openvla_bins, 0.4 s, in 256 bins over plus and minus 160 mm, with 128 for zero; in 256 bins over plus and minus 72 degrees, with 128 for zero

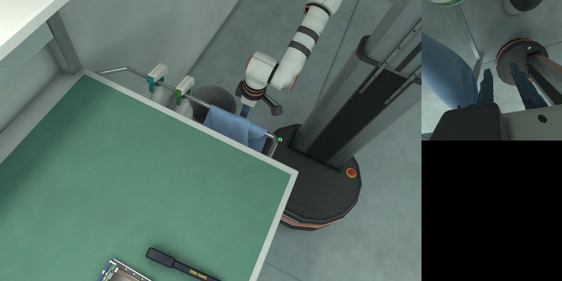R 106 -87 944, -9 45 89, 45 -78 44, 35. Camera 1523, 9 -46 -89

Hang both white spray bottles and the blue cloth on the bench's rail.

137 104 110 128 128 128 159
